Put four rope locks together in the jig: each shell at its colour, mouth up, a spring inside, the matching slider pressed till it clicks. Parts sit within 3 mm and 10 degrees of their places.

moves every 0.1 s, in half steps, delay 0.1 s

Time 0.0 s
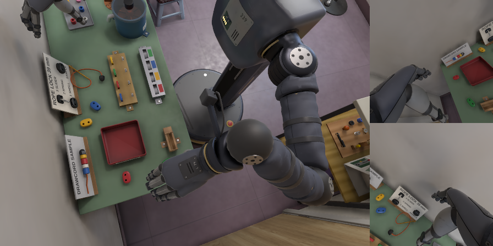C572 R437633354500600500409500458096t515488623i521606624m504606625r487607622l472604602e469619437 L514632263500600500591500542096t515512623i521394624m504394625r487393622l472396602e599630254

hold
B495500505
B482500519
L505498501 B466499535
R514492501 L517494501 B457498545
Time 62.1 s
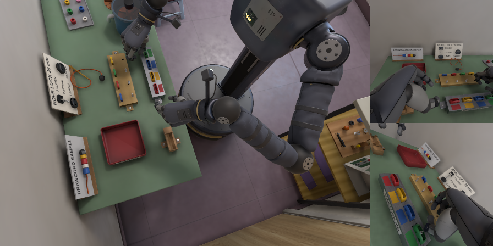C572 R481689370492599487440484422005t517532606i518562608m506543572r490541564l478540558e493654478 L509668320471577557589500546016t515474624i515431626m506456574r490460566l479461559e614664276

R453522449m500500502r500500502l500499501
R472524468499500503500
R489524486499502503500
R496516498l501499501
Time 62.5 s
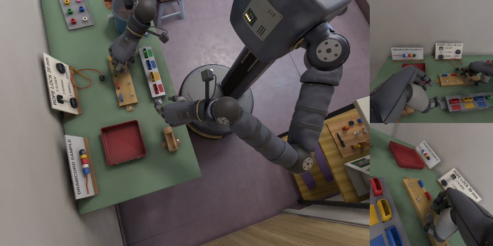C572 R472694360490599486440483422005t517532606i518562608m506543574r490541566l478540559e490658467 L509668320471577557589499546016t515474624i515431626m506456574r490460566l479461559e614664276

hold
hold
hold
R502500499500498500500t500504500i500496500
Rt500505500i500495500
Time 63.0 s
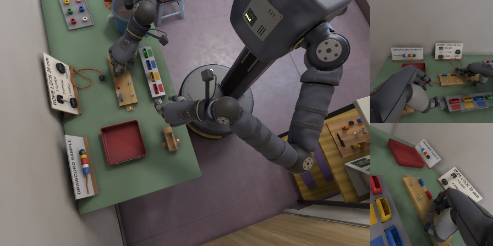C572 R472695360489598486440483422005t517532606i518562608m506543574r490541566l479539560e490659467 L509668320471577557589500546016t515474624i515431626m506456574r490460566l479461559e614664276

R500498500i500495500
Ri501495500
Ri501495499
Rt500501500i501494499
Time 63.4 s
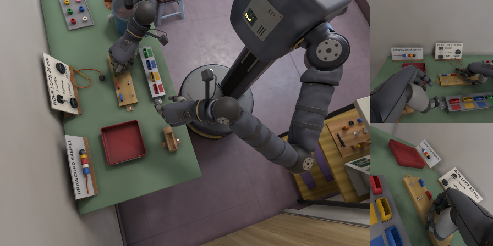C572 R472695360489598486440483422000t517537606i519556608m506543574r490541566l479539560e490659467 L509668320471577557589500546016t515474624i515431626m506456574r490460566l479461559e614664276

Rt500502500
Rt501500499i500499499r500500499l500500499
Rt501502498i501498498m500500497r500500497l500500498
Rl501500497
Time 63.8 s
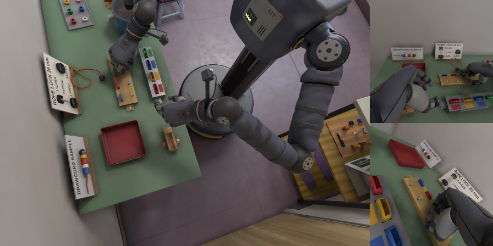C572 R472695360489598486440483422000t518537607i519553608m506543574r490541566l479539559e490659467 L509668320471577557589500546016t515474624i515431626m506456574r490460566l479461559e614664276

Rt500504498i500496498m500500497r500500497
Rm500500497r500500497l501500497
R500498500m500500497r500500497
R500494500m500500497r500500497l500500498
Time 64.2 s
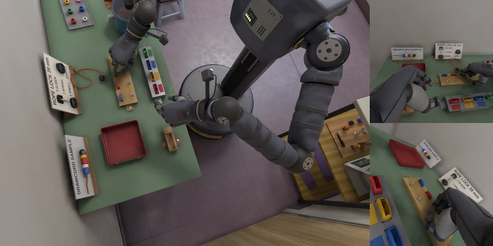C572 R472695360489598486440483422000t517537606i519553608m506543569r490540562l480539556e490659467 L509668320471577557589500546016t515474624i515431626m506456574r490460566l479461559e614664276

R503482501m500500497l500501498
R508470502501500497500
R531462509501500495500m500501498r499501499l500501499
R558460519502500492500
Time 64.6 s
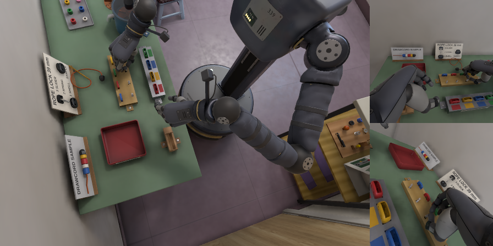C572 R474690360491599487440484422000t517537606i519553608m506543566r490540559l479540554e489658467 L509668320471577557589499546016t515474624i515431626m506456574r490460566l479461559e614664276

R578466525504500491500
R585480528505500490500
R566496521504500491500
R540506513
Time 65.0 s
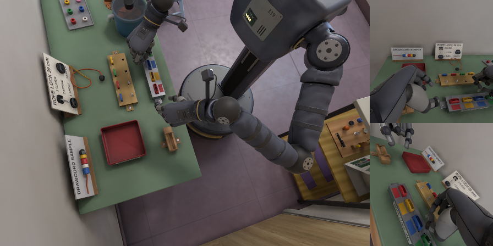C572 R491684366497599489439490421000t517537606i519553608m506544565r490541559l479540553e489655468 L509668320471577557589500546016t515474624i515431626m506456574r490460566l479461559e614664276

R519508508
hold
hold
hold
R498500497500500504500
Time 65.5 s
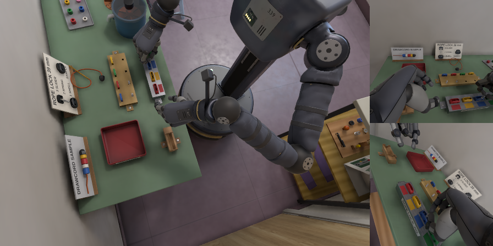C572 R494685367499599489439491421000t517537606i519553608m506544565r490541559l479540553e490656469 L509668320471577557589500546016t515474624i515431626m506456574r490460566l479461559e614664276

R495504496499500510500
R496514498498500508500
R498522501
R499526503
